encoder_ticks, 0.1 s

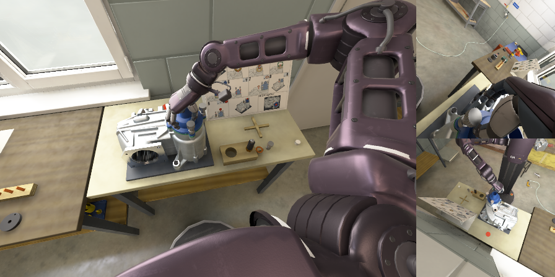R joints 109 46 -117 111 123 -43 -43, 433 -69 966, 0 0 -100, 1 100 0, 35, tips 9 15 104, 20 63 106, 5 63 105, -8 34 55, -18 32 50. Torso joints 642. Base. Head -20 57. Camera 119 -27 1350, 52 -19 -84, -34 -94 0
3284,2576,721,3307,3451,1554,1553,35,9,15,104,20,63,106,5,63,105,-8,34,55,-18,32,50,642,0,0,2048,1819,2692

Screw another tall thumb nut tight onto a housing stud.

3299,2591,705,3344,3449,1561,1550,35,14,15,104,20,63,106,5,63,105,-8,34,55,-18,32,50,641,0,0,2048,1819,2692
